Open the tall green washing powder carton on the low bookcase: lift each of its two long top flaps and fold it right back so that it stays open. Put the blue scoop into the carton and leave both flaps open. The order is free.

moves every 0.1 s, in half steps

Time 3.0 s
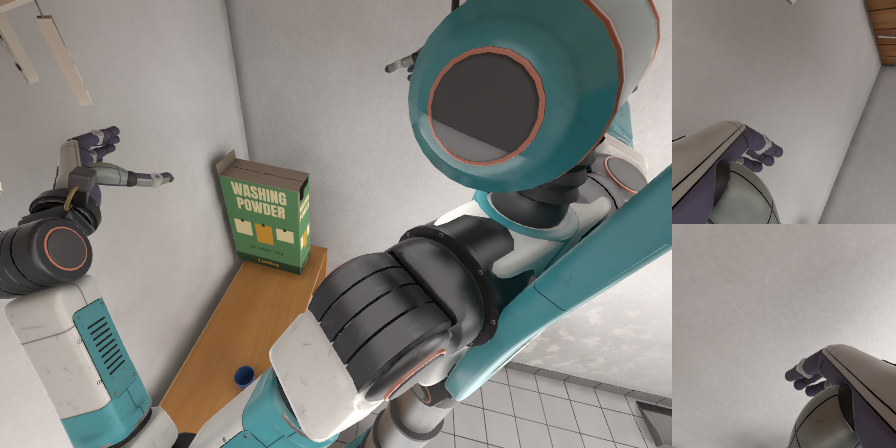C542 R538546434423548541558526577093t515490622i521603619m504605623r487605619l472601598e634543413 L423563359540530586579536451093t515510622i521397619m504395623r487394619l472399598e455622265

hold
R500502500 L500502500
R500512500e494526506 L500512500e499510496
R501526499e490548510 L501526499e497522491
R500538500e490558510 L500536500e499534493
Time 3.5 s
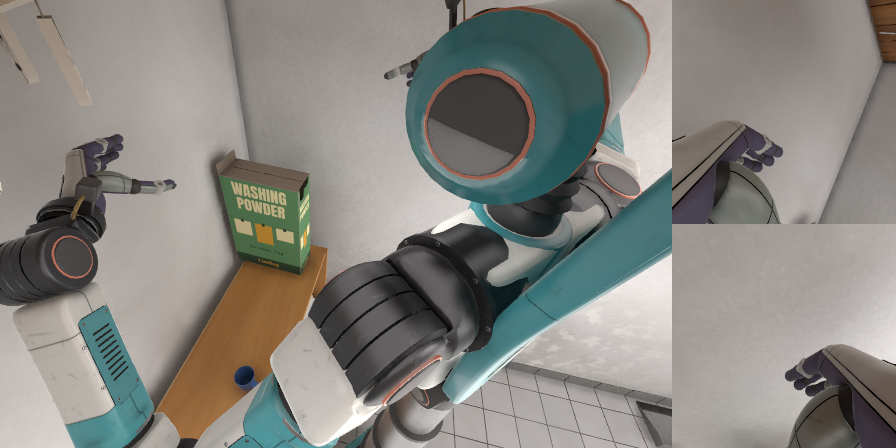C542 R538551434423548541558526577093t515490622i521603619m504605623r487605619l472601598e633548415 L423567359540531586579536451093t515510622i521397619m504395623r487394619l472399598e455624264

R500544500e491560508 L500544500e503540494
R500548500e493560507 L500548500e504542493
R501544499e494556506 L501546499e503542494
R501540499e494550506 L501542499e500540497
R500540500e496548504 L500538500e499538496
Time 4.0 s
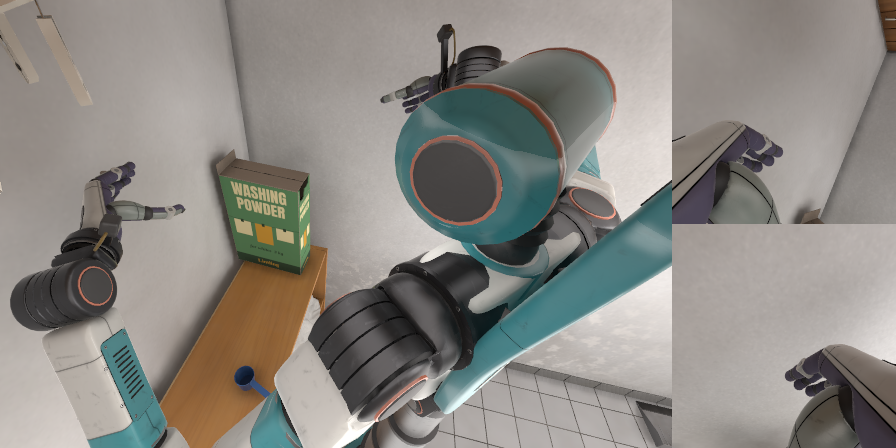C542 R538563435423548541558526577093t515490622i521603619m504605623r487605619l472601598e631564416 L423580360540530586579536451093t515510622i521397619m504395623r487394619l472399598e456636262

R500540500e496548504 L500538500e499536496
R500538500e493546504 L500536500e499536499
R501536499e494544503 L501536499e499536499
R501538499e496546504 L501538499e500538497
R499538499e493546504 L501538499e499538499
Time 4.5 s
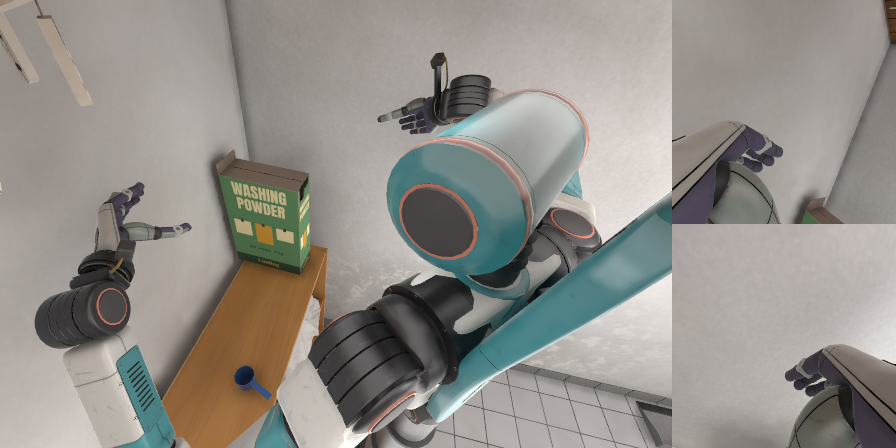C542 R538575434423548541558526577093t515490622i521603619m504605623r487605619l472601598e630577417 L423591359540530586579536451093t515510622i521397619m504395623r487394619l472399598e456646262

R500538500e493546504 L500538500e497538497
R500540500e494548506 L500540500e497538497
R500540500e493550504 L500540500e500540497
R501534499e491548506 L501536499e497536497
R501528499e490544507 L501528499e492532497
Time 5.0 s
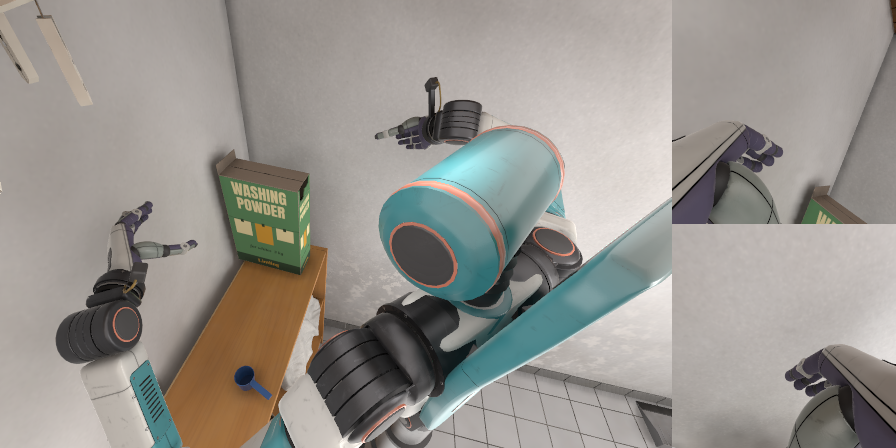C542 R538585434423548541558526577093t515490622i521603619m504605623r487605619l472601598e628591419 L423602360540531586579536451093t515510622i521397619m504395623r487394619l472399598e455657261

R501516499e489532506 L501516499e492520497
hold
hold
hold
hold
hold
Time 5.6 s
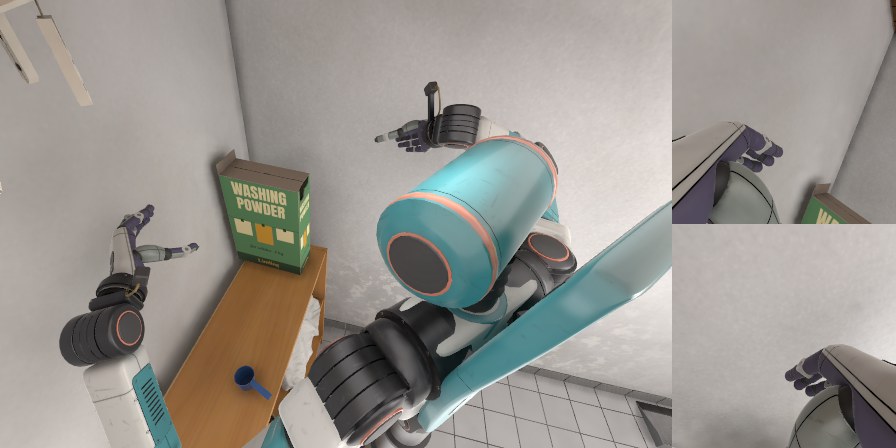C542 R538586434423548541558526577093t515490622i521603619m504605623r487605619l472601598e627595419 L423603360540530586579536451093t515510622i521397619m504395623r487394619l472399598e454659260

hold
Ri498500500m500490501r500496501
Ri497500500m500468497r500473503l501488505
Ri495500500m501444480r501446490l504462505
Rm502448469r503438468l508441489
Rm502467473r504455457l509447470
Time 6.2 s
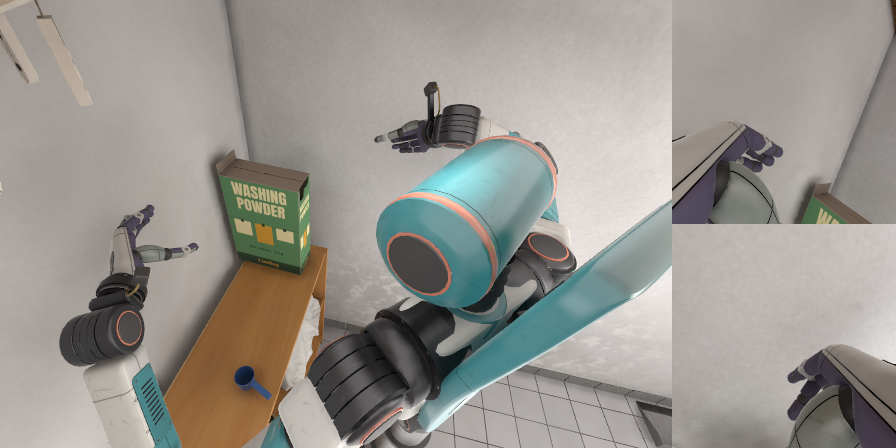C542 R538586434423548541558526577072t515490622i517603619m505552607r488553611l474564604e627595419 L423603360540530586579536451093t515510622i521397619m504395623r487394619l472399598e454659261

Rr502480471l507469469
Rm501494492r501495489l504490483
Rm500496493r500499497l502498496
R497502500499500501500r500499497l501499498
R489508500493502507500l501499497
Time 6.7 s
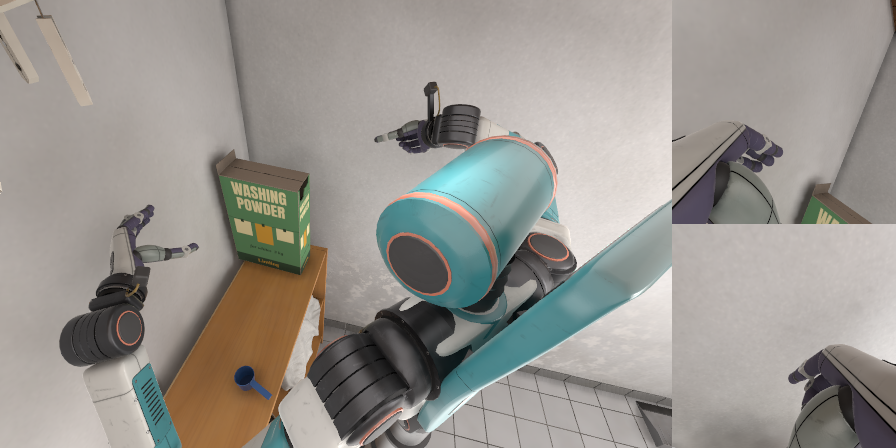C542 R538586434423548541558527577065t515490622i516603619m506537588r491533582l481533575e627595419 L423603359540530586579536451093t515510622i521397619m504395623r487394619l472399598e454659261

R479516501486504514500r500499497e497500503
R470526504477504522500r500499497l501500498e496504501
R462534504468506531500e490516504
R452546505460510539500l501500499
R445556506451514545500
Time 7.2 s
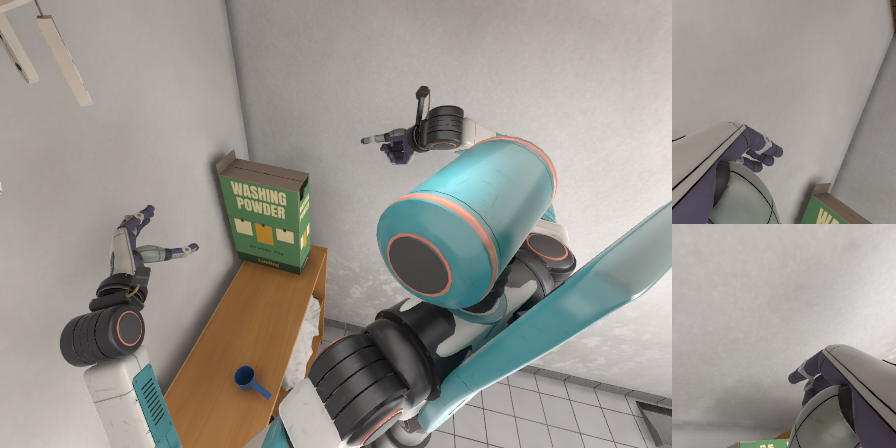C542 R528595435414538535552559563065t515490622i516603619m506536587r491531579l481532571e624599421 L424603359540530586579536451093t515510622i521397619m504395623r487394619l472399598e454660261

R441562505443518550500
R442564503437522553500
R446564502434524553500
R452564502433524551500
R456560504433524549500
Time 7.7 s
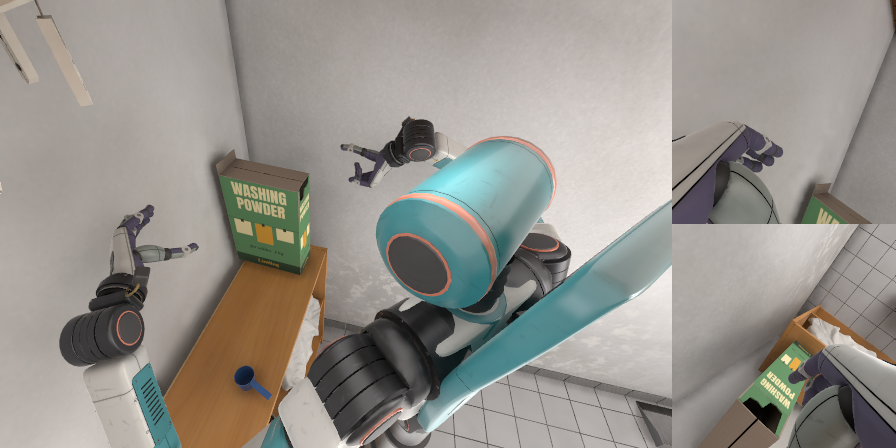C542 R512612437409515539518598505065t515490622i516603619m506536587r491531578l481532571e620616421 L423603360540531586579536451093t515510622i521397619m504395623r487394619l472399598e454659261

R460558502431526547500
R467556501429526544500
R470554501427524543500e510556476
R475552502429524542500
R479550501427524540500
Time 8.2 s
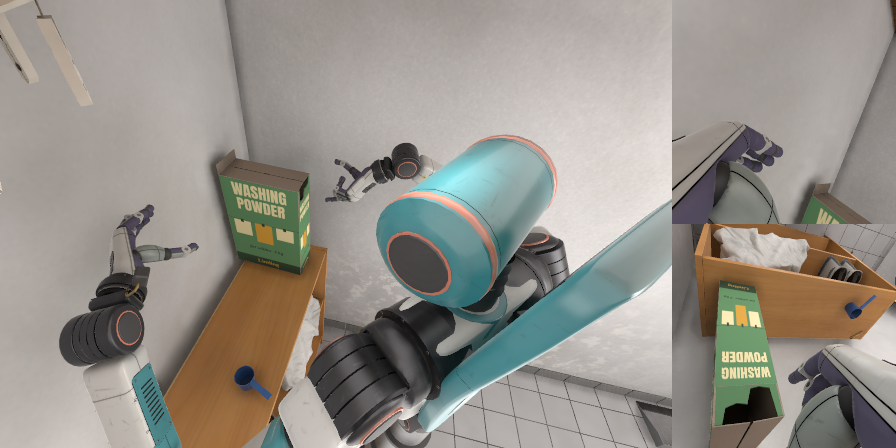C542 R503627438416509554471576442065t515490622i516603619m506536587r491531578l481532571e621632415 L423603359540531586579536451093t515510622i521397619m504395623r487394619l472399598e454659260

R482548498425522537500
R484546501425518537500
R489544503425518537500
R491540503422516537500
R494538503422514537500
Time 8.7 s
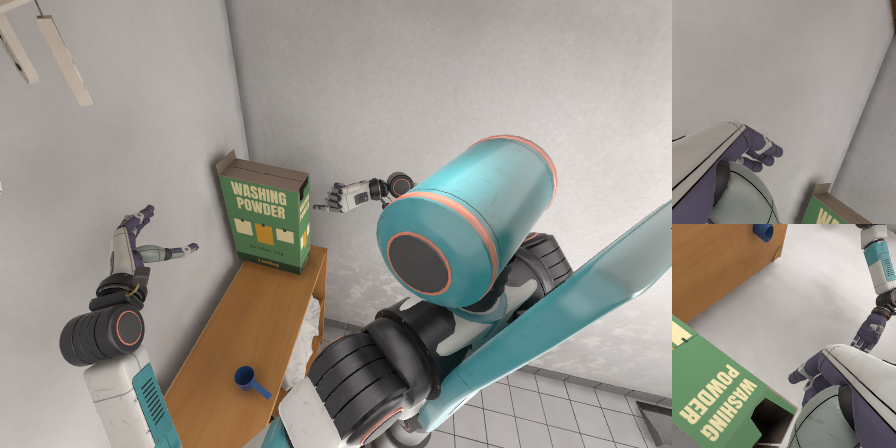C542 R499640439421523557442504418065t515490622i516603619m506536587r491531578l481532571e622649405 L423603360540531586579536451093t515510622i521397619m504395623r487394619l472399598e454659260

R497538503423512536500
R501538504423510536500
R503534506426510536500
R506532506432508533500
R506528506442506529500
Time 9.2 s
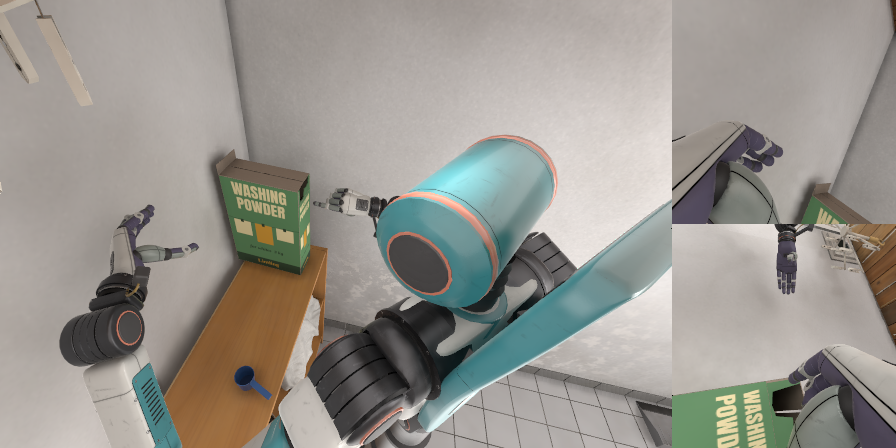C542 R499651440416533544446433449065t515490622i516603619m506536587r491531578l481532571e617667389 L423603360540531586579536451093t515510622i521397619m504395623r487394619l472399598e454659260

R506522503454504525500
R504516501464502521500
R503510503474502514500
R503506503486502508500
R501502501494500503500
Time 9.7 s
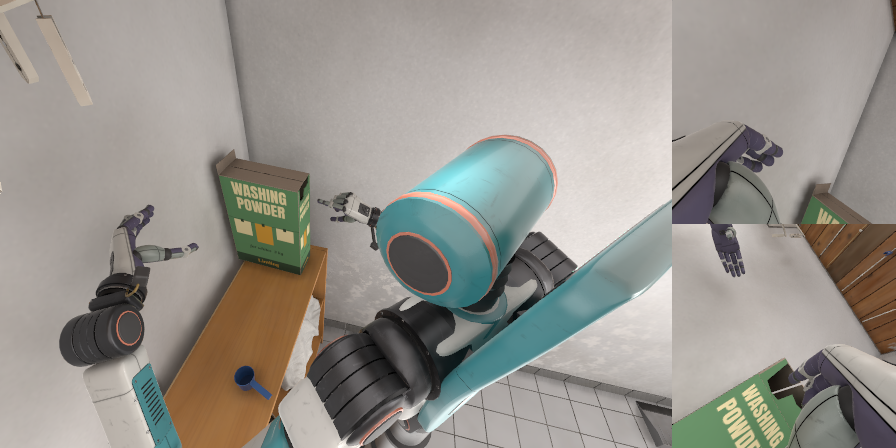C542 R500655441412531536459413475065t515490622i516603619m506536587r491531578l481532571e612674379 L423603359540531586579536451093t515510622i521397619m504395623r487394619l472399598e454659260

hold
hold
R500500497
R494498500
R479492504e479504507
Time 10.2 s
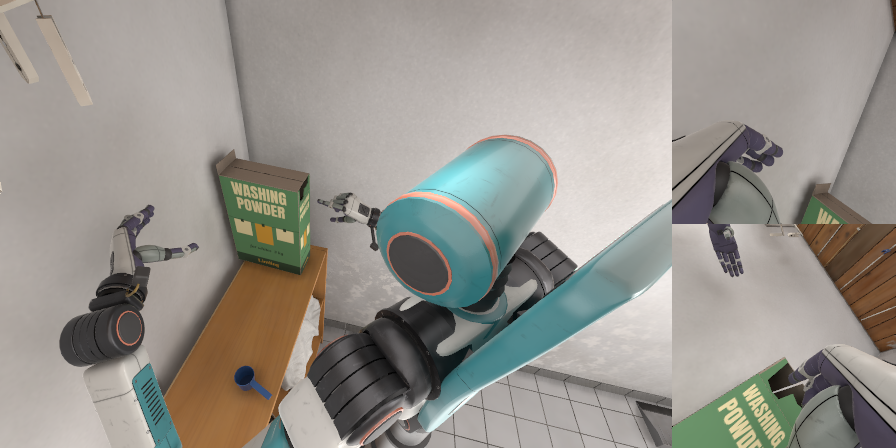C542 R500655441412531535459412475065t515490622i516603619m506536587r491531578l481532571e611674380 L423603359540530586579536451093t515510622i521397619m504395623r487394619l472399598e454659260

R462486509e464500515
R448484512e457494525
R445484515e456492526
R449490513e457492522
R459488512e466492519
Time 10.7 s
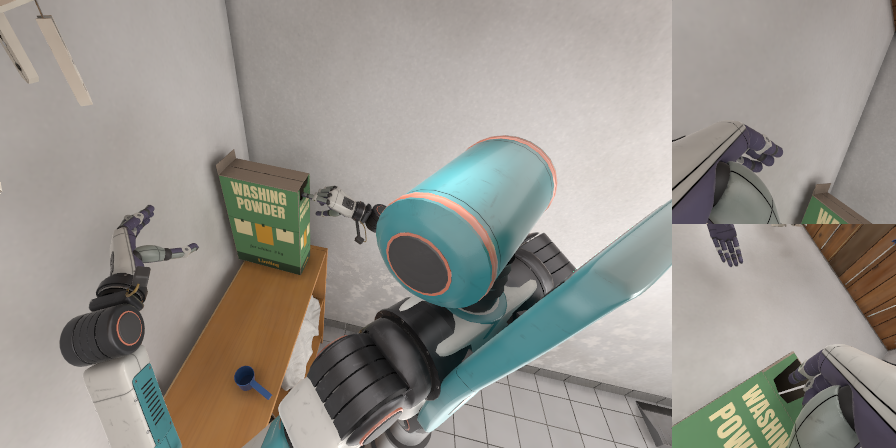C542 R487652444412531535459412475065t515490622i516603619m506536587r491531578l481532571e600673386 L423603360540531586579536451093t515510622i521397619m504395623r487394619l472399598e454659261

R474480508e481490518
R487470504e495486521
R494458500e508482526
R499454493e515480524
R496458482e518482521
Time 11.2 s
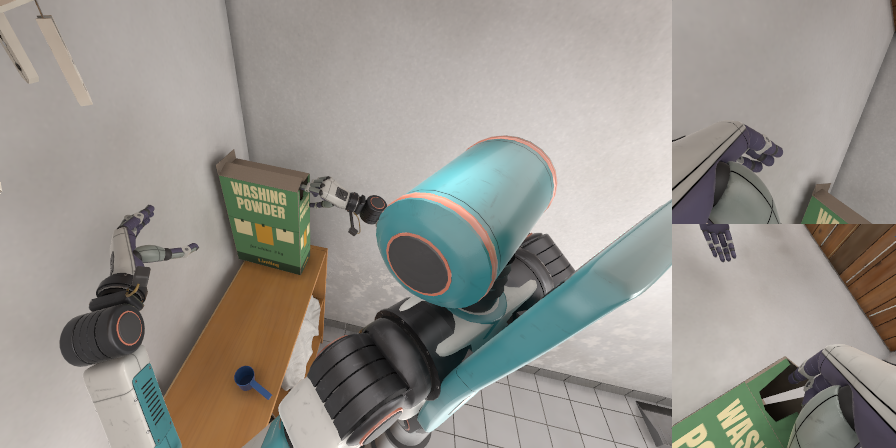C542 R482643445412531535459412475064t515490622i516603619m506536587r491531578l481532571e599668392 L423603360540530586579536451093t515510622i521397619m504395623r487394619l472399598e454659261

R493464470e518484519
R491474462e518488513
R489486457e514492506
R488502456e509502497
R488516459e504510487
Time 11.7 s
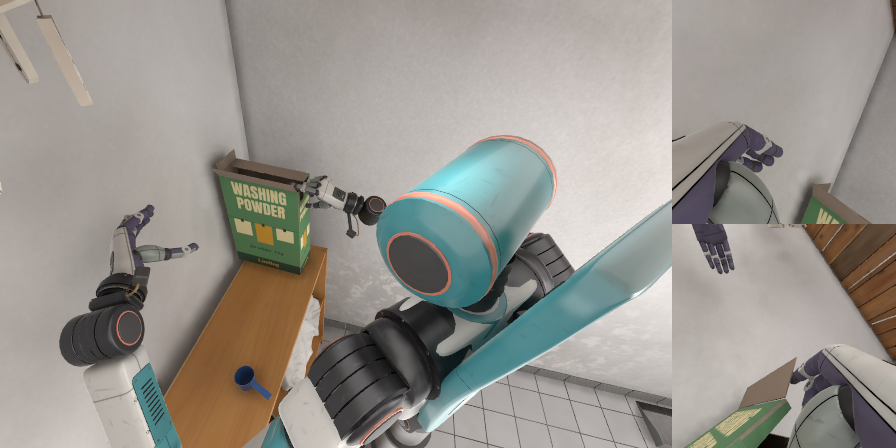C542 R480638435412531536459412475064t515490622i516603619m506536587r491531578l481532571e603666395 L423603359540530586579536451093t515510622i521397619m504395623r487394619l472399598e454659260

R491526465
R495526477
R500512494
R504500516
R511492537
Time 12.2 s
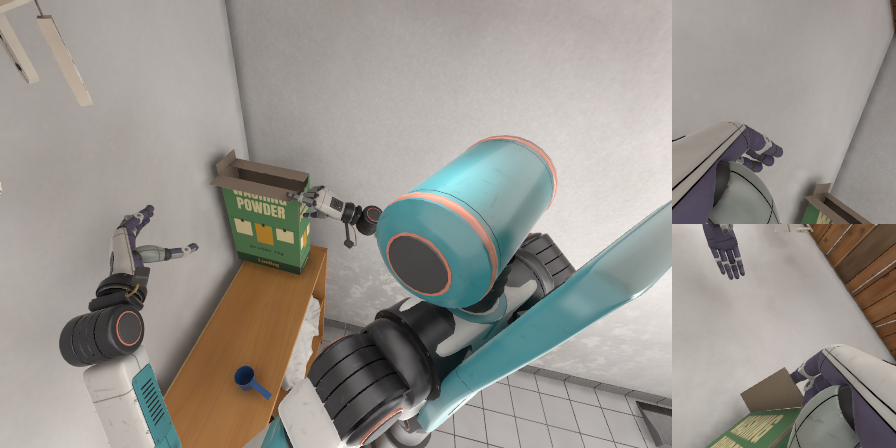C542 R479642431412531535459412475064t515490622i516603619m506536587r491531578l481532571e602669391 L423603359540530586579536451093t515510622i521397619m504395623r487394619l472399598e454659260

R514496548
R515506553
R514516548
R511524537
R510530530500502500500
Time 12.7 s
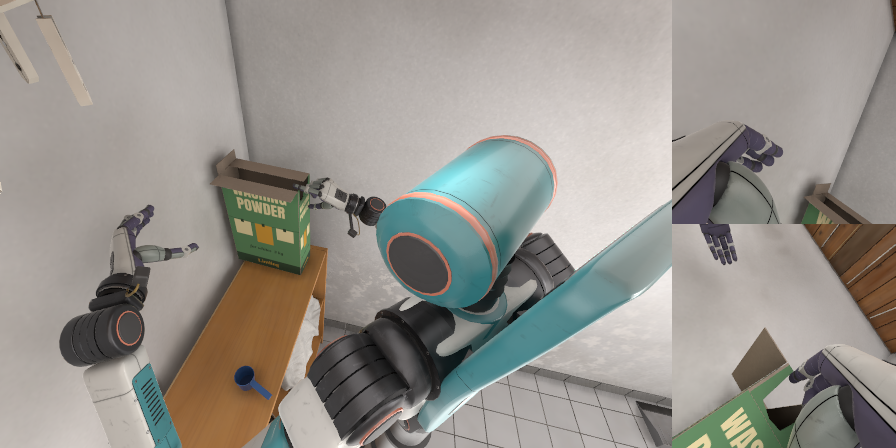C542 R482645444412531535459412475065t515490622i516604618m506536587r491531578l481532571e598669391 L423603359540530586579536451093t515510622i521397619m504395623r487394619l472399598e454659260

R508528526
R508518526
R508508526
R508496526
R507484524
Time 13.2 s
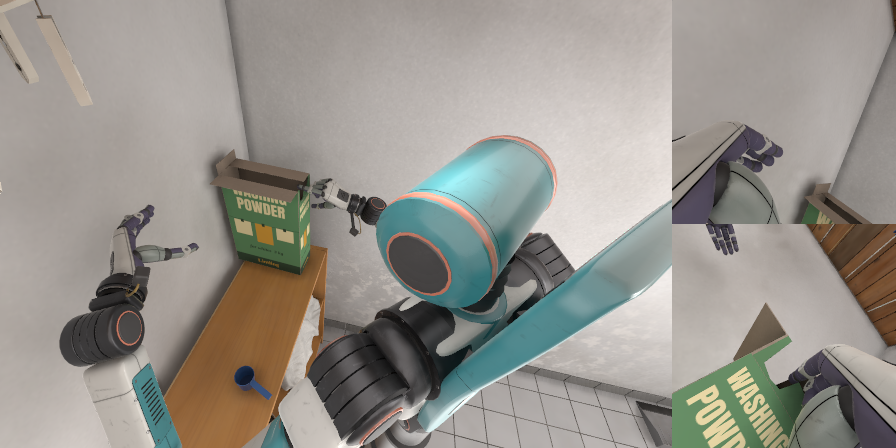C542 R484649451412531536459412475065t515490622i516603619m506536587r491531578l481532571e596670390 L423603360540531586579536451093t515510622i521397619m504395623r487394619l472399598e454659260

R507472521
R505462517
R505458517
R508460523
R509470533
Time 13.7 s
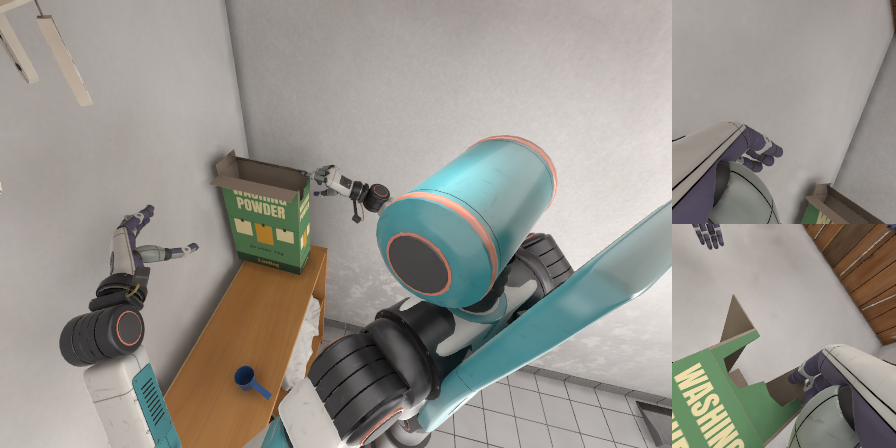C542 R486639457412531536459412475064t515490622i516603619m506536587r491531578l481532571e597664397 L423603359540530586579536451093t515510622i521397619m504395623r487394619l472399598e454659260

R512482541e486486517
R514494543
R512510541
R512520538
R508526528
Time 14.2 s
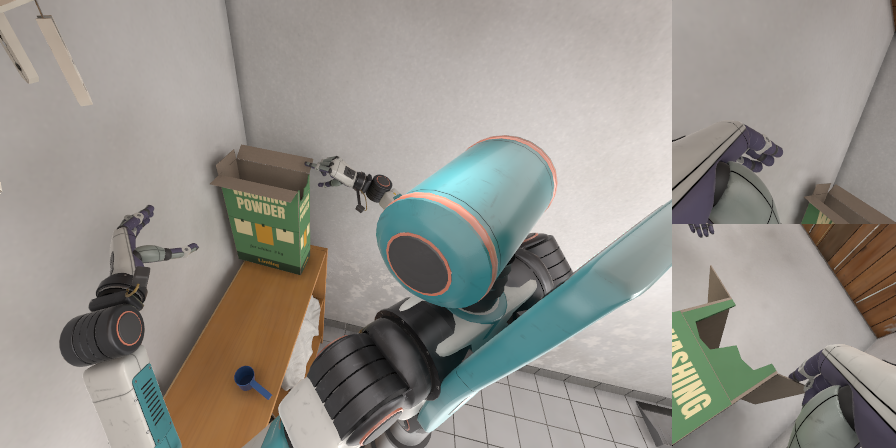C542 R489640469412531536459412475064t515490622i516603619m506536587r491531578l481532571e593661401 L423603359540530586579536451093t515510622i521397619m504395623r487394619l472399598e454659260

R508520517
R510504504
R517488495
R530480485 L503498497
R534484481
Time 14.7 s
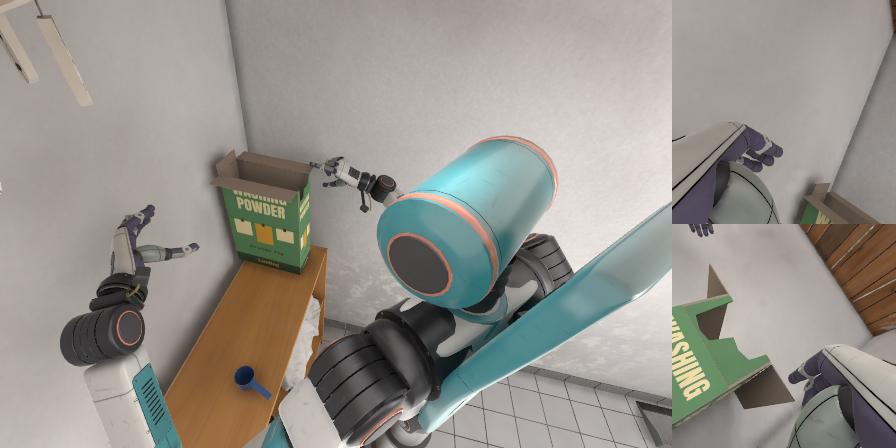C542 R494640469412531536459412475065t515490622i516603619m506536587r491531578l481532571e596661400 L424603359540530586579536451093t515510622i521397619m504395623r487394619l472399598e454659261

R528490481 L497500500
R520494486
R511496492
hold
R500500500
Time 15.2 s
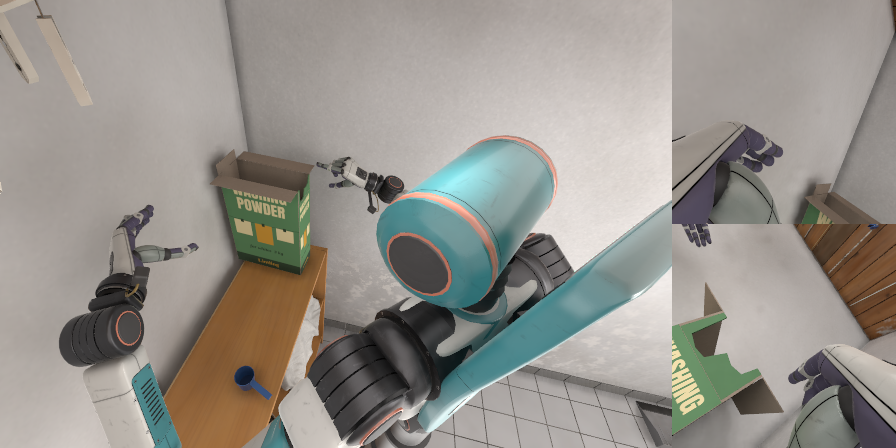C542 R498638466412531536459412475065t515490622i516603619m506536587r491531578l481532571e602662399 L423603359540530587579536451093t515510622i521397619m504395623r487394619l472399598e454659261

R501500499
hold
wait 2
R500500500
Rm500501502
Ri503500500m499510516
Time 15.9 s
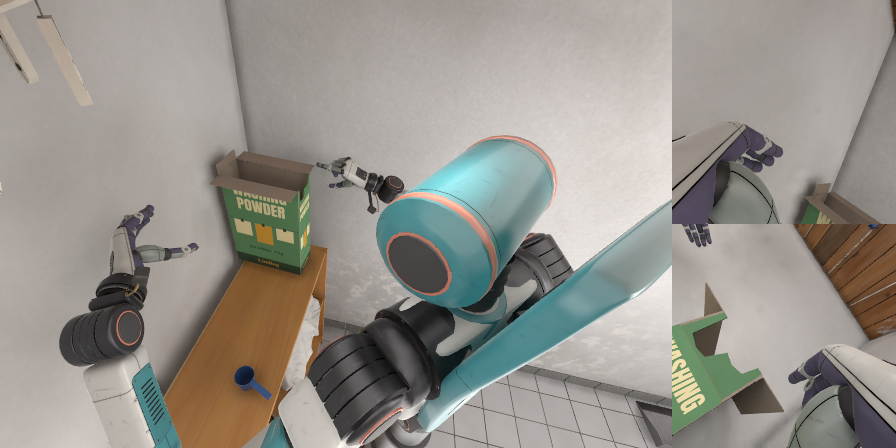C542 R498639466412531536459412475065t515490622i516603619m506536587r491531578l481532571e602662399 L423603360540530586579536451093t515510622i521397619m504395623r487394619l472399598e454659261

Ri506500500m499531531
Ri506500500m500553532
Ri503500500m502556520
Ri502500500m501539506
Rm501520499
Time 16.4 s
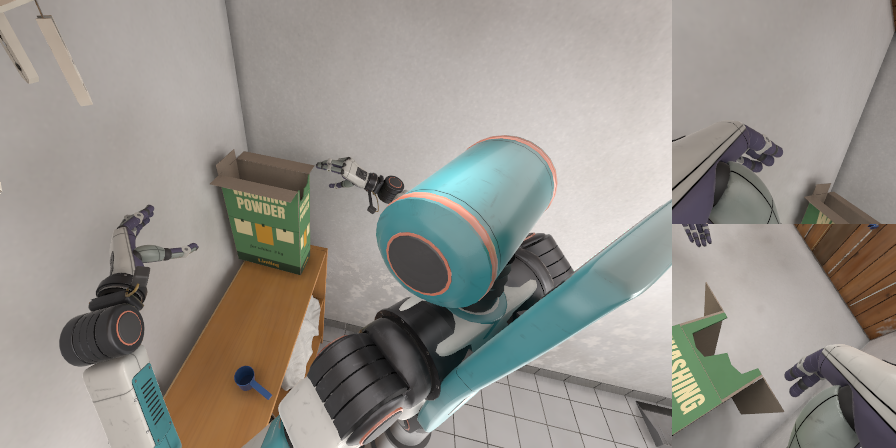C542 R498639466412531536459412475093t515490622i522603619m506598624r491531578l481532571e602662399 L423603360540531586579536451093t515510622i521397619m504395623r487394619l472399598e454659261

Rm500507499
Rt500501500m500500499
R503500492499498501500t500505500i501496501m500496500
R506502480494498503500t500507501i500497501m500496501
R508506465491496503500t500501500i500501500m500498500
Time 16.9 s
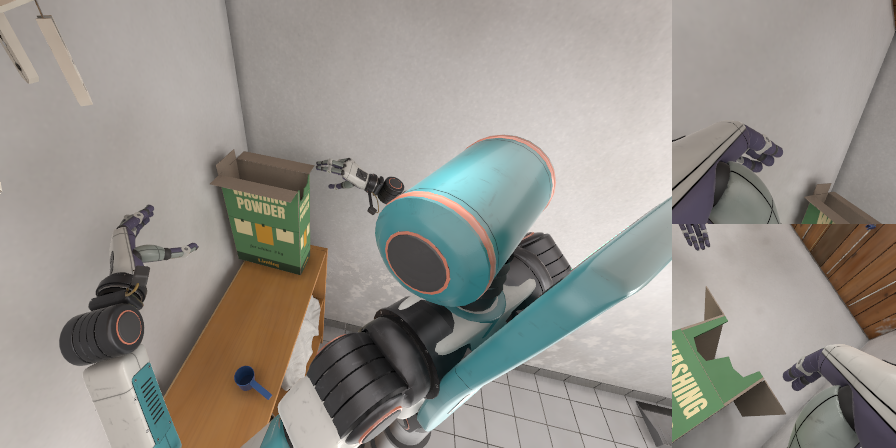C542 R499639464411531534460411476092t515494622i524601620m506601623r491531578l481532571e603663398 L423603360540531586579536451093t515510622i521397619m504395623r487394619l472399598e454659260

R508510451487494504500t500501500i500499501m500499500
R502520439480492503500t500506500i500499500m500497500r500500499 L500500500
R498528426475492502500t500499500i500501500m500499500 L500500503
R493536412473490501500t500499500i500499500m500501500
R486544402470488501500m500501500e525524457
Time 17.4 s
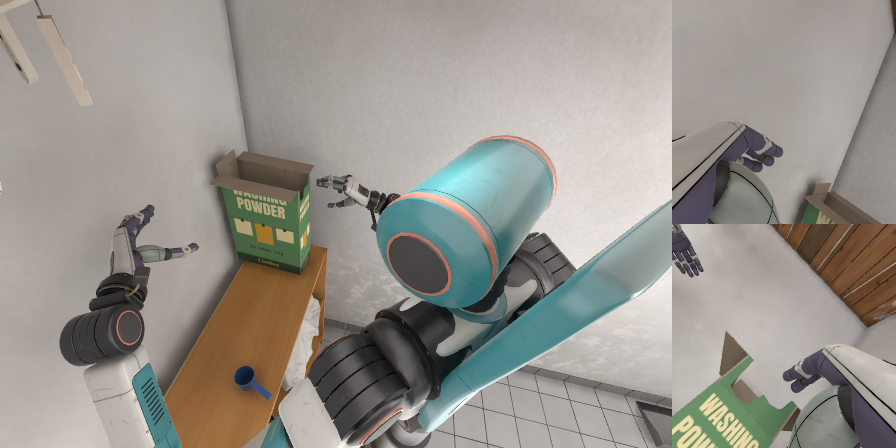C542 R499646445409535521463408492090t515495622i524602620m506599623r491531578l482532571e612668389 L423603360540530586579536451093t515510622i521397619m504395623r487394619l472399598e454659261

R474550402467486498500i500498501m500501500e516520462
R463554405468486492500e510512476
R456558409468486490500
R452560413468486487500
R447562417469486485500
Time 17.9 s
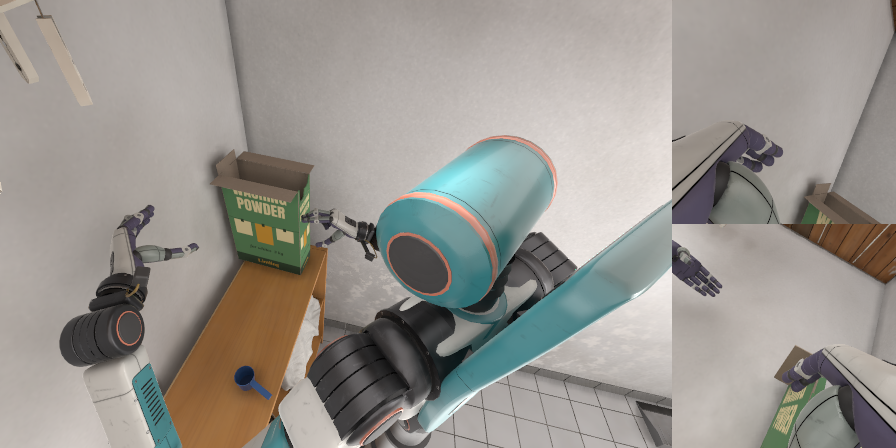C542 R488662418410544497456412516089t515495622i524600620m506600623r491531578l482532571e614671384 L423603359540530586579536451093t515510622i521397619m504395623r487394619l472399598e454659260

R444562420469486483500
R443564419469484480500
R442562420468484478500
R442560417468484476500 L500498500
R445560417469484474500
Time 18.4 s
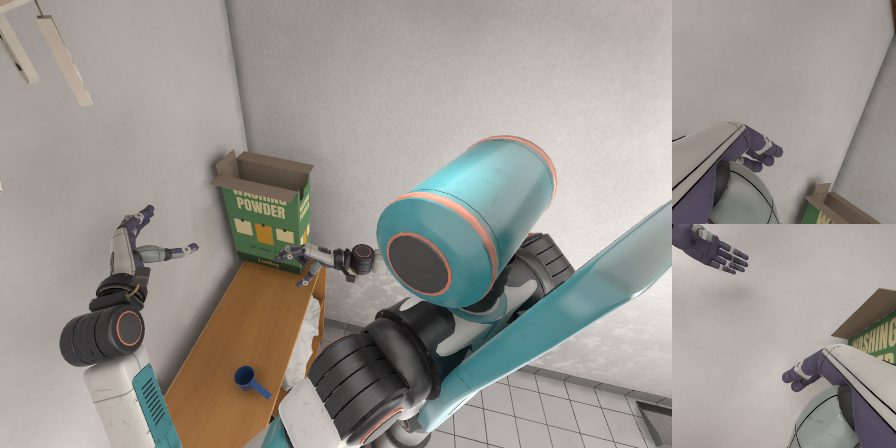C542 R472680394422555470437430533089t515495622i524599620m506600623r491531578l482532571e605666394 L423603359540530586579536451093t515510622i521397619m504395623r487394619l472399598e454659260

R446560416469484471500
R447560412468484467500
R450562412468486464500
R456562412471488461500
R463558416474490461500
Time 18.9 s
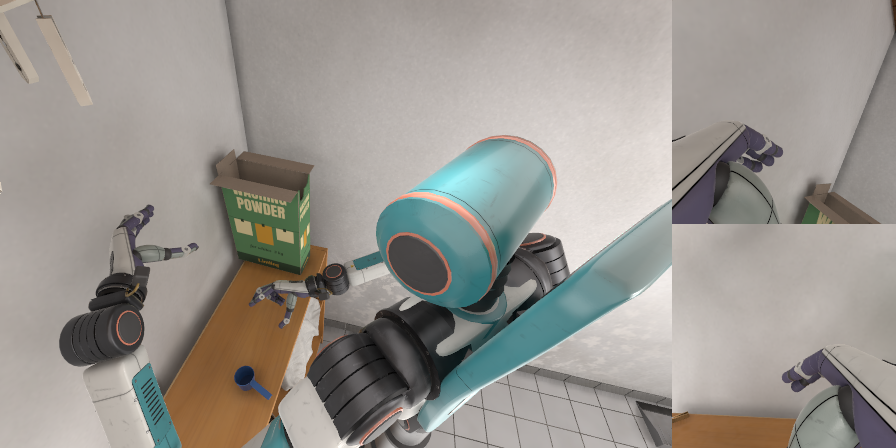C542 R459697369447562442415464540089t515495622i524599620m506600623r491531578l482532571e580653406 L423603360540531586579536451093t515510622i521397619m504395623r487394619l472399598e454659260

R468554427476492464500
R474544439481494469500
R482534447486494474500
R488526462492496480500
R490518476494498486500
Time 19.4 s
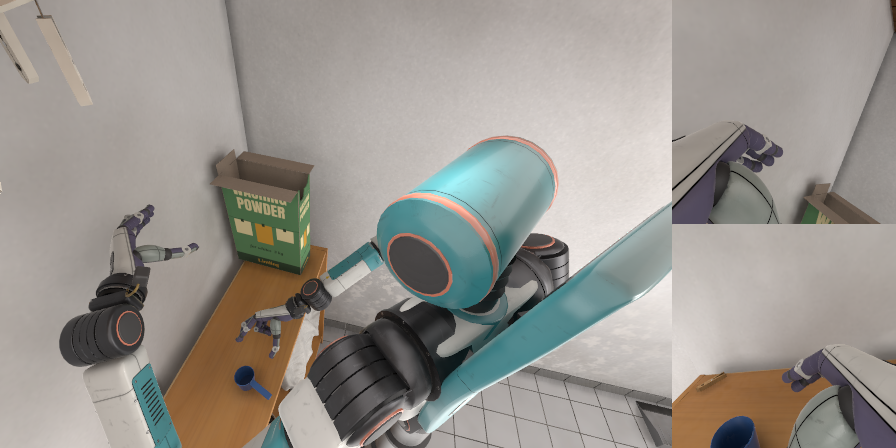C542 R453709353467562429408496538089t515495622i524599620m506600623r491531578l482532571e558644405 L423603359540530586579536451093t515510622i521397619m504395623r487394619l472399598e454659261

R494508486497500491500
hold
hold
hold
hold
hold
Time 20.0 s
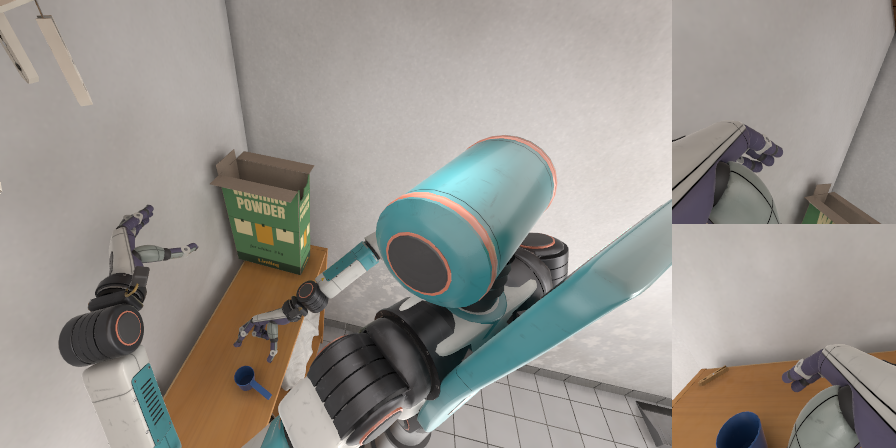C542 R452710351470563428408500538089t515495622i524599620m506600623r491531578l482532571e554642405 L423603359540530587579536451093t515510622i521397619m504395623r487394619l472399598e454659260

hold
R503498500
hold
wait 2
R499504493t500501500i500498501m500498500
R497512483500498500500t500503500i500496501m500495500
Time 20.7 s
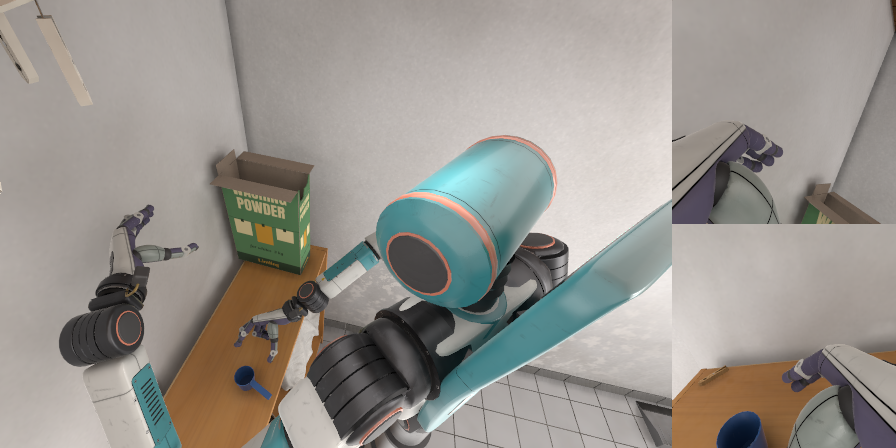C542 R452710351470563428408499538089t515495622i524599621m506600623r491531578l482532571e555642405 L423603360540530586579536451093t515510622i521397619m504395623r487394619l472399598e454659261

R493520470i500496501
R491526462t500503500i500496501m500495500
R489528463t500503500m500495500
R488528464t500504500m500495500
R489524472i500497501m500495500
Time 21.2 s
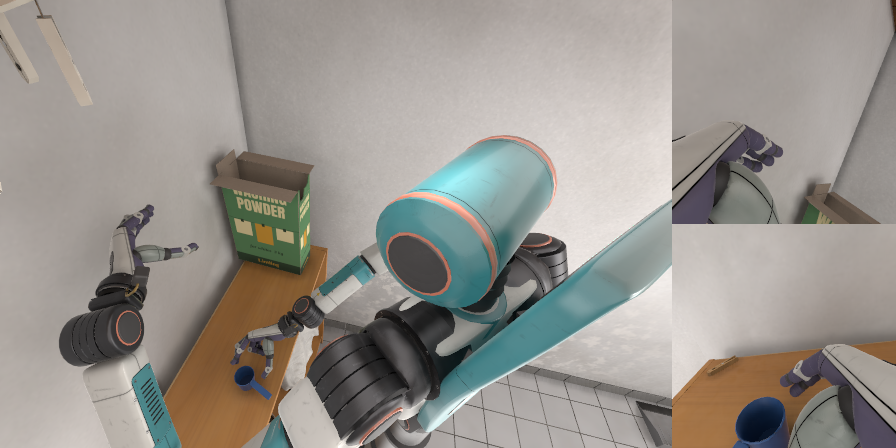C542 R449718342470563428407500538078t515500622i523594622m506592623r491531578l482532571e551649397 L423603360540531586579536451093t515510622i521397619m504395623r487394619l472399598e454659261

R492520474t500504500i500496501m500495500
R495512480t500504500i500496501m500495500 L503498497
R496508487499500501500t500504500i500495501m500495500
R497504500t500504500m500495500
Rt500503500i500497500m500495500
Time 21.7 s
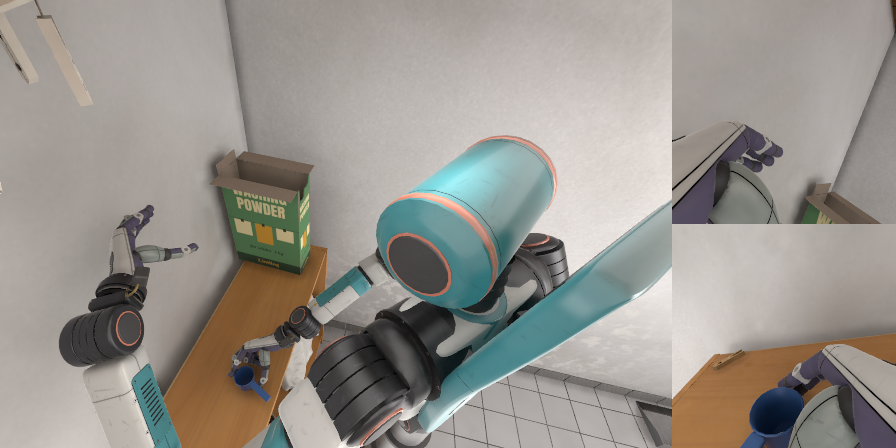C542 R448721337470562427407499537065t515506622i523587623m506584623r491531578l482532571e550654392 L423603360540531586579536451093t515510622i521397619m504395623r487394619l472399598e454659260

Rt500504500m500495500
R500500500t500504500i500497500m500495500
R500500500t500504500i500496500m500495500
Rt500504500i500495500m500495500
Rt500504500m500495500
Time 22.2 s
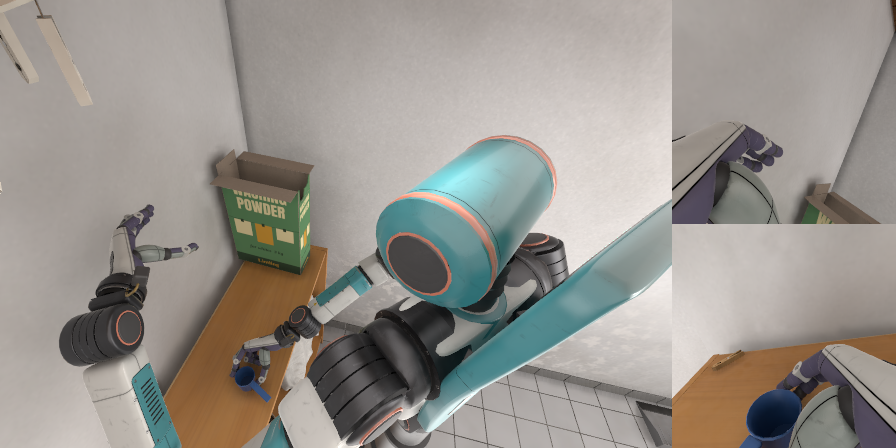C542 R448721338470562427407499537053t515511622i523582623m506576623r491531578l482532571e550654392 L423603360540530586579536451093t515510622i521397619m504395623r487394619l472399598e454659261

Rt500504500i500496500m500495500
Rt500504500i500496500m500494500
Rt500499500i500496500m500499500
Ri500496500m500500499
R501494499i500495500
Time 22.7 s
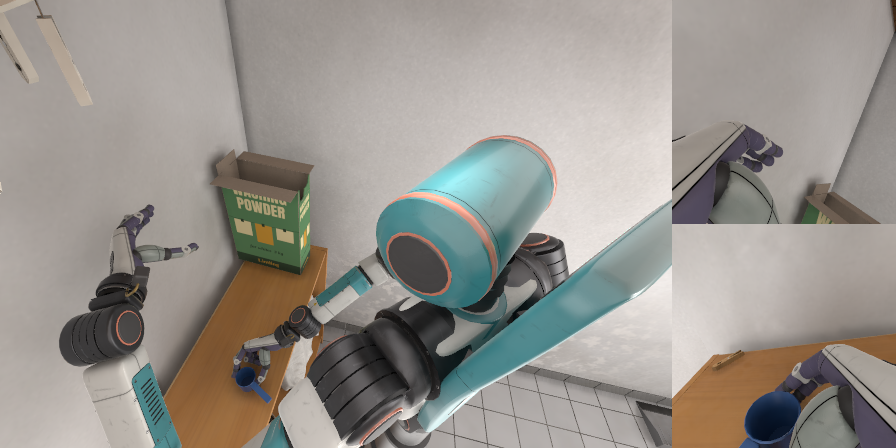C542 R448721338470562427407499537048t515512623i523577623m506574623r491531578l482532571e550654392 L423603360540530586579536451093t515510622i521397619m504395623r487394619l472399598e454659261

R501488499i500495500
R500478500
R499468501501498501500t500508499i500498500m500498500l501500500 L500500500
R491450506501496504500t501513498i500496499m500496499r500499496l501500497
R486434511504494507500t501516497i500494499m500494499l502499496
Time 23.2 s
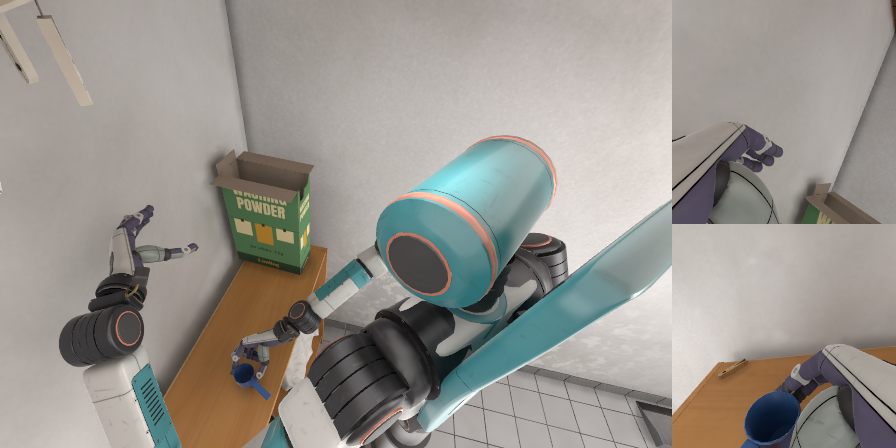C542 R447713338470562427407498536046t515513622i524575623m506574623r491531577l482532570e549648396 L423603359540530586579536451093t515510622i521397619m504395623r487394619l472399598e454659260

R477420517507490513500t501514498i499493499r500499496
R469410522508488517500t501512498i499492499m500493498r500499496l502500496
R461402529510484521500r500499496l502500496
R459398535514478523500r500499496l501500496
R460394539518476521500t501513498r500499496l501499496
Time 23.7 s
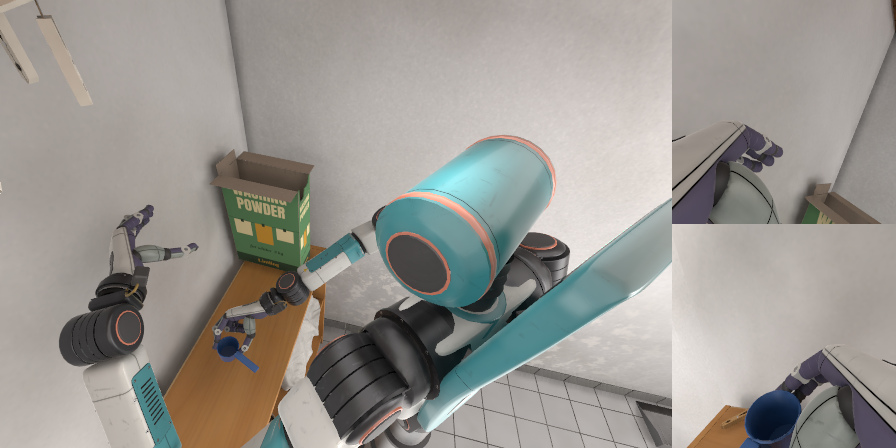C542 R438689346470564429405479522044t515514622i524574623m506573623r491530572l483531563e545633403 L423603360540530586579536451093t515510622i521397619m504395623r487394619l472399598e454659261

R464392541521476521500
R468394548522478517500r500499496l501500497e486428517 L501498499
R471396553524480513500
R478396558525480512500r500500496l500500498 L500498500
R484398561527482507500
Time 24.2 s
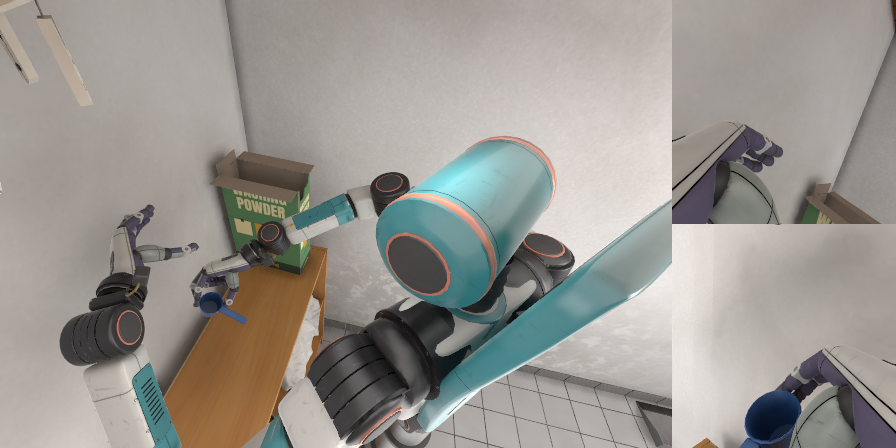C542 R429659360473575439408462495044t515514622i524574623m506573623r492528568l483531558e540611407 L423603360540530586579536451093t515510622i521397619m504395623r487394619l472399598e454659261

R489404569527488505500r500500496l500500499
R492408575527492502500
R498412583527496499500
R502418585525500497500
R506424589524504496500
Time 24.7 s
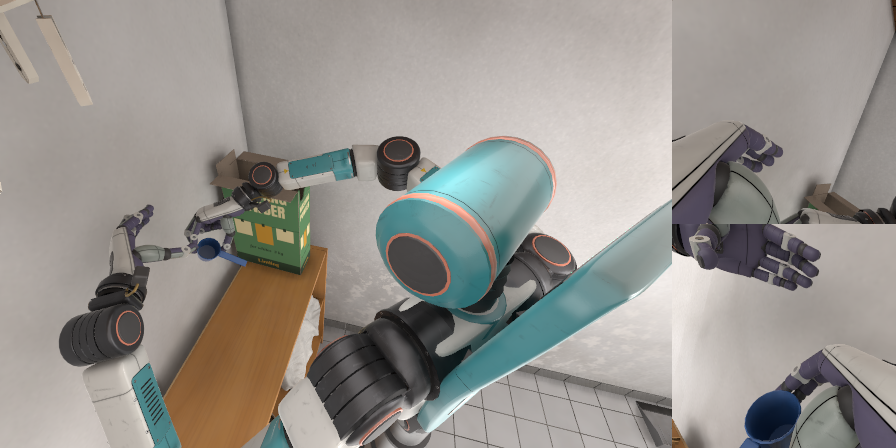C542 R428635382476588458409465479044t515514622i524574623m506573623r492528565l483531557e540588407 L423603360540530586579536451093t515510622i521397619m504395623r487394619l472399598e454659261

R507428593524506493500
R510434596523510492500
R513440599520516492500
R519446602519520490500
R521450602519522490500e507472493
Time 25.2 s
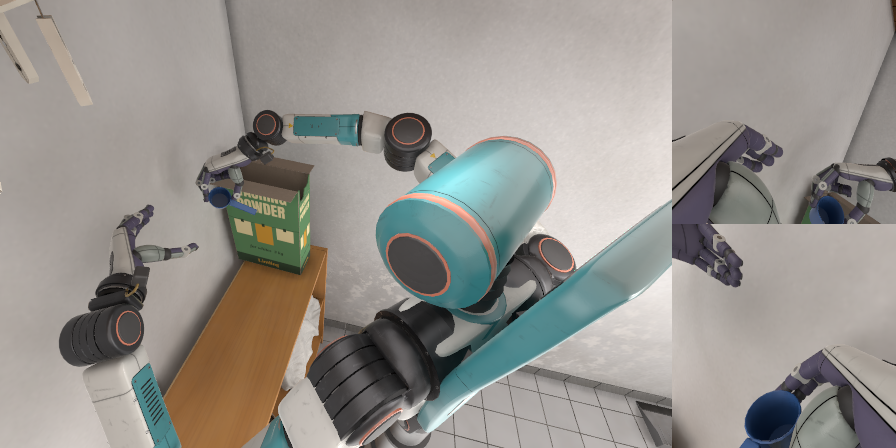C542 R431618410480596480404476484044t515514622i524574623m506573623r492528565l483531557e542574405 L423603360540530586579536451093t515510622i521397619m504395623r487394619l472399598e454659261

R526458604517526489500e507482496
R530464605514532489500e504486499
R533474602513534487500e500492497
R533480597511534489500e499502499
R529486581510530490500e496508499
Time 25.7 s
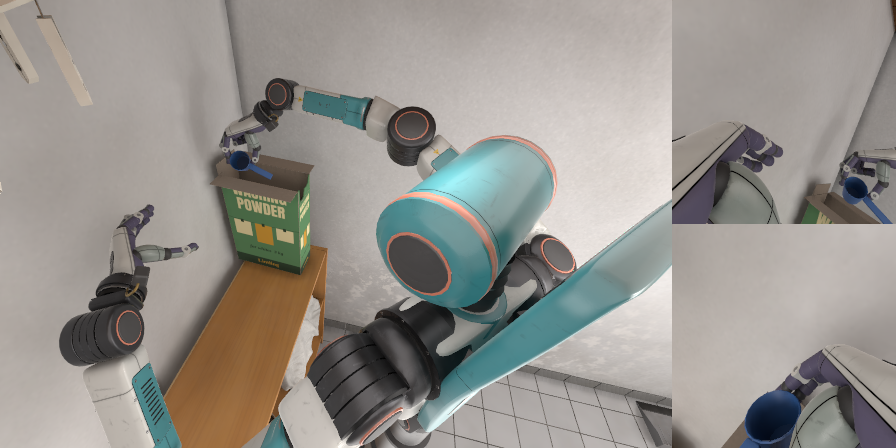C542 R440609439487599497401488511044t515514622i524574623m507573623r492528565l483531557e542572404 L423603360540530586579536451093t515510622i521397619m504395623r487394619l472399598e454659261

R526492564506526492500e494512500
R521496544503520494500e497510503
R514500528504512496500
R507500513503506497500
hold
